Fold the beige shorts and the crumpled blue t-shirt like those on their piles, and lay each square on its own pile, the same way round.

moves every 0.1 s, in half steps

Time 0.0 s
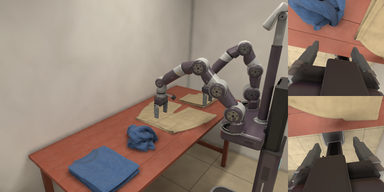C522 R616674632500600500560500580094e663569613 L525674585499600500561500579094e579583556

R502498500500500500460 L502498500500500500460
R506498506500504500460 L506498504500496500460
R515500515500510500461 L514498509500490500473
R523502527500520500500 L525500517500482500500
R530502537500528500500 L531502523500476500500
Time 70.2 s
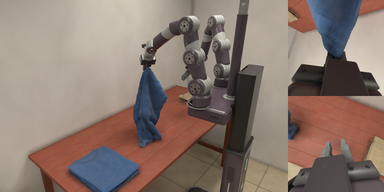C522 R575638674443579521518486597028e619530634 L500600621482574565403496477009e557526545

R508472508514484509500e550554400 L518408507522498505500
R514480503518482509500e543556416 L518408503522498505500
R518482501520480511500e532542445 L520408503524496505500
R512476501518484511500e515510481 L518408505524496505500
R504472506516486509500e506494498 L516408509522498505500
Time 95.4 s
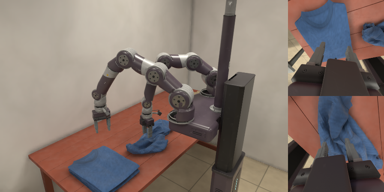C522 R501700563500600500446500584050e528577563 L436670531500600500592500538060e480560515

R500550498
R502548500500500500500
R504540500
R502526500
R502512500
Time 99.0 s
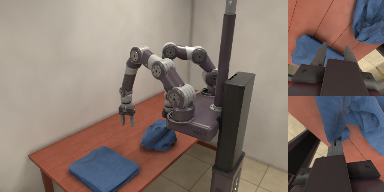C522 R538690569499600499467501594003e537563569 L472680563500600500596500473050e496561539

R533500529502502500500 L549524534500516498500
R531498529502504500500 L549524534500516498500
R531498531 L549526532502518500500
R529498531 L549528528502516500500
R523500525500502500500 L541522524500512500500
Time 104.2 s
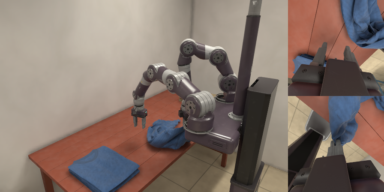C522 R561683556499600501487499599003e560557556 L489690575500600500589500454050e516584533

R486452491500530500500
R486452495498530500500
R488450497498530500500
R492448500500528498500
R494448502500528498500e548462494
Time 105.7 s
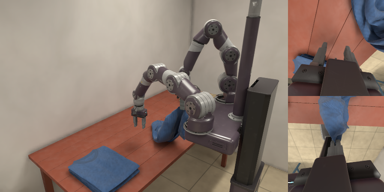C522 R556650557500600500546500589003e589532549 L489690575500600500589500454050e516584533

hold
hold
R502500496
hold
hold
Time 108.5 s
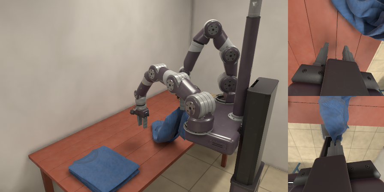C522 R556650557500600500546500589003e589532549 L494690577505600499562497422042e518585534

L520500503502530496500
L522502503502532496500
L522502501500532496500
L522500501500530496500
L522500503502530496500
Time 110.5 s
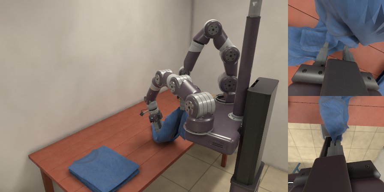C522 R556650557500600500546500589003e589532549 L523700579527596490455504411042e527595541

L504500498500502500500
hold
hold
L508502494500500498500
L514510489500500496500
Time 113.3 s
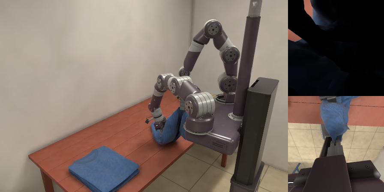C522 R556650557500600500546500589003e589532549 L533710573534593487452506413004e529601542

hold
hold
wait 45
R502498502500498500500 L494488498500496504500
R504498508500494500500 L484474499500492508500
R507498514500490500500 L474460497501488512500
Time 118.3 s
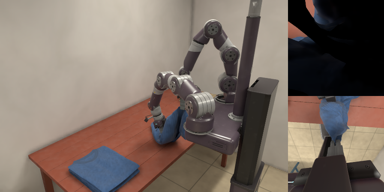C522 R556650558500600499543501590003e589532550 L530706573530595489455504411003e529597541

R507498518502486500500 L468450493499484514500
R507498522502482500500 L464448490499478512500
R507498526502476500500 L461448486499474512500
R505496528504474502500 L461450484499474512500
R503496528504474502500 L461450484498474510500
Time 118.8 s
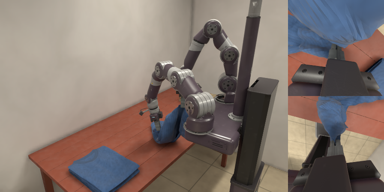C522 R558650566499600501524499597003e590532553 L520692570521598494477499403003e526582537

R503496530502472502500 L461452480496472510500
R503494532502472502500 L461454478496474510500
R503494534504472502500 L461454478498474510500
R502494536504472502500 L463452476498474510500
R499492534504474500500 L463452474496474510500
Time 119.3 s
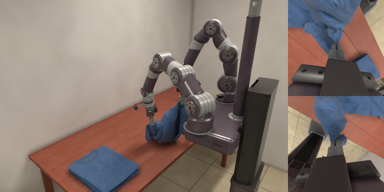C522 R558649576497600502497498600003e591532556 L509679564513599497503497400003e523569529

R499492532504474500500 L465452473498472510500
R497492532504472502500 L467450471498472510500
R497492532504472502500 L469450471498474510500
R497490532504474502500 L471450471502476510500
R495488530506476504500 L473450471504476508500
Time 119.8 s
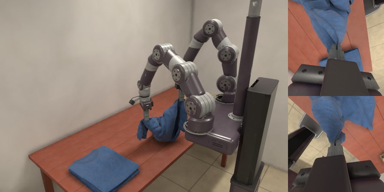C522 R557647585495600504471495596003e592532560 L499666556504600501529500404003e523557520

R495488528506478504500 L473448471504476508500
R493486530506478502500 L473448469506476508500
R493484530506476502500 L473448469506478508500
R491482530506476504500 L475448471504478508500
R489480530506478504500 L477448471504476508500
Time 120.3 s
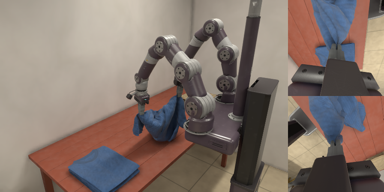C522 R555643594491599508451489586003e594531562 L492652549496600507549508413003e525545509

R489480530506478504500 L475448469506476508500
R489480528506476504500 L475448469506476510500
R489478528506478504500 L477450469504478508500
R491482522506482502500 L483460475504482506500
R493488514504488502500 L487470483502488504500
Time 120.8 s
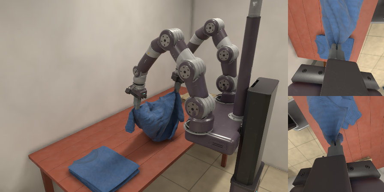C522 R552638602487599511435483574003e595531563 L485639541487599511565517426003e530537498

R496492506502494500500 L494484490500494502500
L500494496
hold
hold
hold
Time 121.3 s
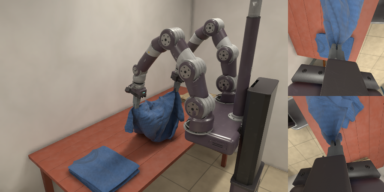C522 R552638603487599511434483573003e595531563 L485638541486598511566517427003e530536497

hold
hold
hold
hold
hold
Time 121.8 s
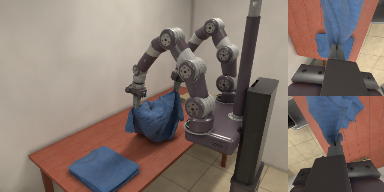C522 R552638603487599511434483573003e595531563 L485638541486598511566517427003e530536497

hold
hold
hold
hold
hold
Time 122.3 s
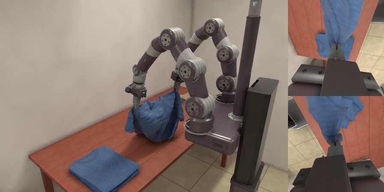C522 R552638603487599511434483573003e595531563 L485638541486598511566517427003e530536497

hold
hold
hold
hold
hold
hold
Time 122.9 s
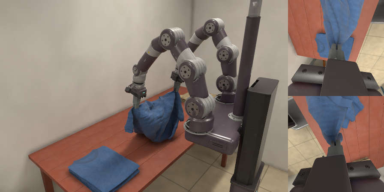C522 R552638603487599511434483573003e595531563 L485638541486598511566517427003e530536497

hold
R502482502504500506500 L498482498504500506500
R500464504510500510500 L492462500510500510500
R502444504515500513500 L490442500515502513500
R500428506519500519500 L486430501519502517500
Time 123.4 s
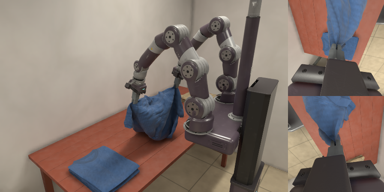C522 R551629604478596519436471572003e601528558 L483629541479596519564529428003e534533492

R498424506521502519500 L482424503521502519500
R496424508521502519500 L480422507521502521500
R494422510521502521500 L478422509521502521500
R497422512521502521500 L478422511521502521500
R497424512521502519500e542490462 L480422511521502519500
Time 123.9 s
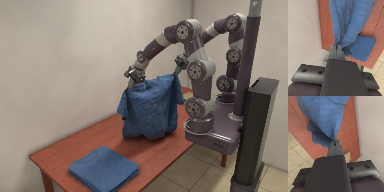C522 R550607607461584538446446564003e615525544 L477607544462584539554554436003e544527481

R496424510519502519500 L482422511519502519500
R494424510519502519500 L481422513519502519500
R493424512517504517500 L481422515519504517500
R493422512517504517500 L479422517517504517500
R493422512517504517500 L479424517517504517500
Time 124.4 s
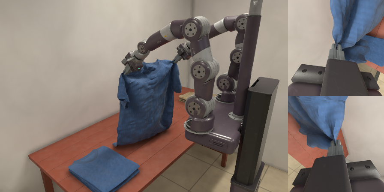C522 R548586610450569553458427555003e625524535 L471586548450569553541573445003e550524476

R493422512517504517500 L477424519517504517500
R491424512517504517500 L477424519517502517500
R491426514517504517500 L477424519517502517500
R491426514517504517500 L477424521517504517500
R491424514517504517500 L477424521517504517500
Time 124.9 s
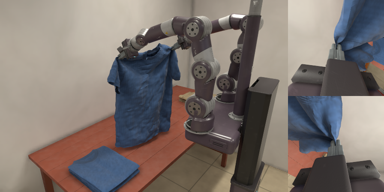C522 R546565614442551564473414544003e630525531 L465565553442551564527586456003e552524474

R491426514517504517500 L477424521517504517500
R491424514517502517500 L477424523517504517500
R491428514517502517500 L477428523517502517500
R493442512515504513500 L481442521515502513500
R496458508510502510500 L487456515510502510500
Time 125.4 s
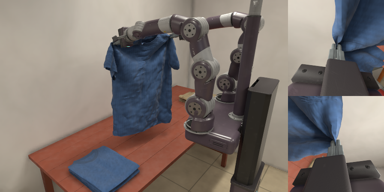C522 R543547618438533571486406531003e631525531 L458547559439533572513594468003e549525476

R500476504 L494476506
R502490500 L500490500502500502500
L502496500502500502500
R502498498500500502500
hold
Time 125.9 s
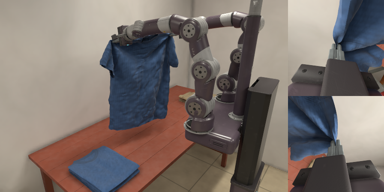C522 R543545618438531572488405530003e631525530 L458545560438531572512595470003e549525476

hold
hold
L502498498
hold
hold
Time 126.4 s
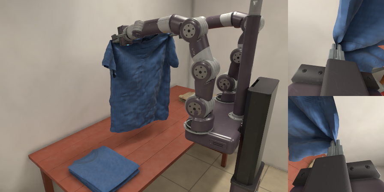C522 R542545618438531572488405530003e631525530 L458545560438531572512595470003e549525476

hold
hold
hold
hold
hold
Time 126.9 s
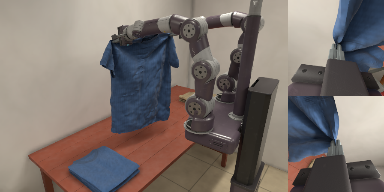C522 R542545618438531572488405530003e631525530 L458545560438531572512595470003e549525476

hold
hold
hold
hold
hold
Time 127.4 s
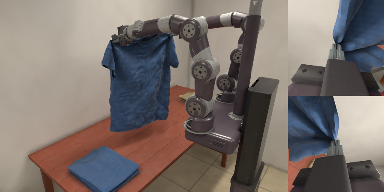C522 R542545618438531572488405530003e631525530 L458545560438531572512595470003e549525476

hold
hold
hold
hold
hold
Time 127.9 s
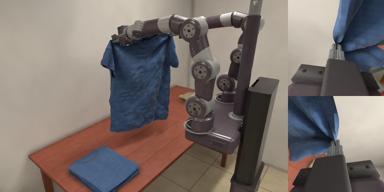C522 R542545618438531572488405530003e631525530 L458545560438531572512595470003e549525476

hold
hold
hold
hold
hold
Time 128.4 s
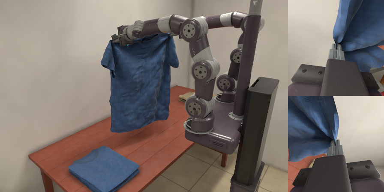C522 R542545618438531572488405530003e631525530 L458545560438531572512595470003e549525476

hold
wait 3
B499498504
B499492511
B498485520
B496479529
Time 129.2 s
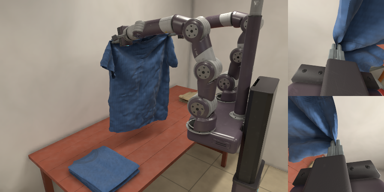C522 R540545618434531569486405530003e632525534 L458545556435531570513595471003e552525477

R510500508 B495473537
B495467545
B495462552
B494457559
B494453565
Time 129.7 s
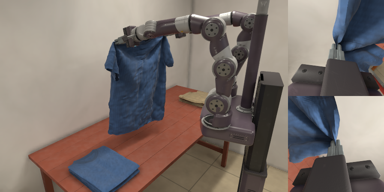C522 R532545619422531555481405527003e638525553 L464545543423531556518595474003e570525483

B494449571
B494447574
B493445576
B493443578
B493442580
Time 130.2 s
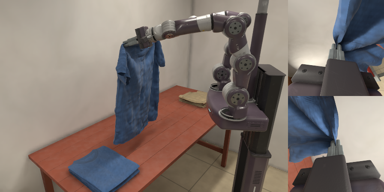C522 R519545618410531530474405520003e640525585 L476545525410530531525595480003e594525498

B494443579
B494443578
B494445576
B494448573
B494451568
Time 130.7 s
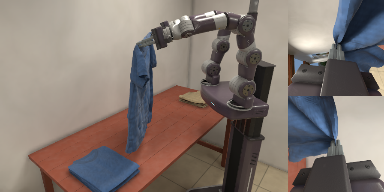C522 R507545614405531502470405512003e632525617 L493545512405531503530595488003e614525520

B494454563
B494459556
B495464550
B495470542
B496475535
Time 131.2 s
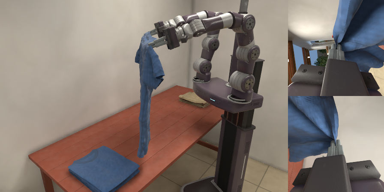C522 R499545609406531483468405506003e621525638 L505545507406531484532595494003e624525539

B497481526
B498488517
B499495508
hold
L504500494
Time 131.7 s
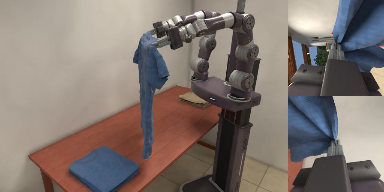C522 R498545607407531479468405504003e617525643 L509545505407531480532595496003e625525545

hold
hold
hold
hold
hold
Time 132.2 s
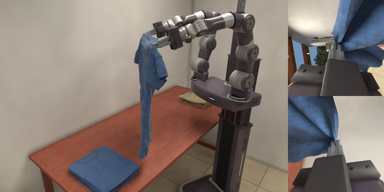C522 R498545607407531479468405504003e617525643 L508545505407531480532595496003e625525545

hold
hold
hold
hold
hold
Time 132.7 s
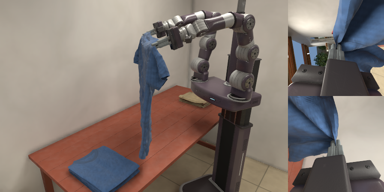C522 R498545607407531479468405504003e617525643 L509545505407531480532595496003e625525545

hold
hold
hold
hold
hold
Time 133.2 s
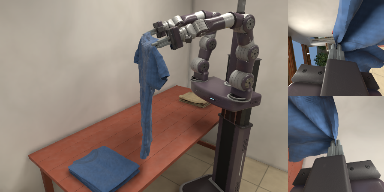C522 R498545607407531479468405504003e617525643 L509545505407531480532595496003e625525545

hold
hold
hold
hold
hold
hold
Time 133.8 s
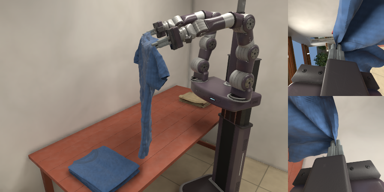C522 R498545607407531479468405504003e617525643 L509545505407531480532595496003e625525545

hold
hold
hold
hold
hold
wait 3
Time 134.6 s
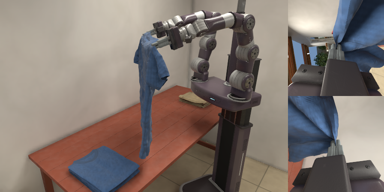C522 R498545607407531479468405504003e617525643 L509545505407531480532595496003e625525545

hold
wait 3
Re498500500 Le500510500
hold
Re500498500 Le500518500
Le500520500
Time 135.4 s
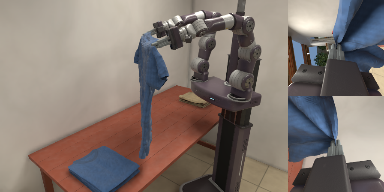C522 R498545607407531479468405504003e617525643 L508545505407531480532595496003e625528545

R492498502502500500500 L502498504502498500500
R480498503504498502500 L502498506502496502500
R462498504508494504500 L500500508504492502500
R448498506510494504500 L499500512506490502500
R442496508510494504500 L499500514508490502500
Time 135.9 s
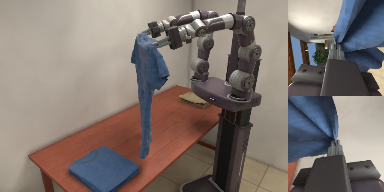C522 R488545607408531478469405497003e610523639 L508545507408530475531595502003e626527546

R440498506512492505500 L499500516508490502500
R442498506512492505500 L499500518506490502500
R442498506512492503500 L499498520506488502500
R444496504512492505500 L499498524508488502500
R444496502512492505500 L501496524508488504500e500500506
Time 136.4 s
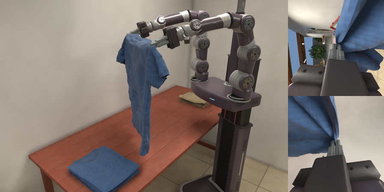C522 R471545609408531475473405483003e594523635 L507546513410531468529595512003e627526547

R444496500512492505500 L501496522508490504500e498496504
R444496498512492505500 L499498522508490504500
R444496496512492505500 L497500524508488502500
R444496496512492505500 L497496524508488504500
R444496496514494505500 L497496526508490504500
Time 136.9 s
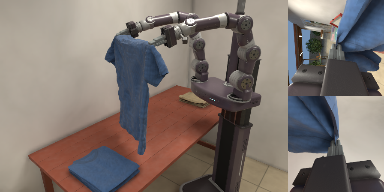C522 R454546609409531472478407470003e578526633 L506545519413531461524595522003e625527549

R444498496516496505500 L497498528510492506500
R444500494516496507500 L497502528510492506500e492498504
R444500492516496507500 L495504530510492506500e488498506
R444502490514498505500 L493506532510494506500
R446506490514498505500 L493508532508494504500
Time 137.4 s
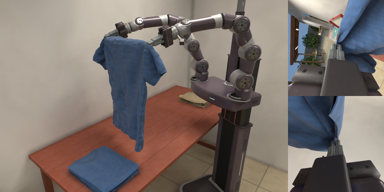C522 R437547607409532473482412456003e561531631 L503547528414531458517593532003e623527550

R446508492516498507500 L493510532508494504500
R446510490516498507500 L493512534510494506500
R454512490516496507500 L495514532512494507500
R462516494518496507500 L499518528512492505500
R478524497518498503500 L505526524510492502500
